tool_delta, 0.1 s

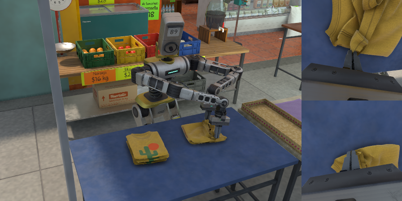R 415 1039 1462, -8 96 -28, -98 -14 -17, 2. L 383 1038 1648, -12 99 -7, -98 -13 -17, 3. Base. Camera 1091, 1 48 88, 100 -2 0

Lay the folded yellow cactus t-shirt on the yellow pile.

R497498503499499500501 L501499504500500500497 B500500500
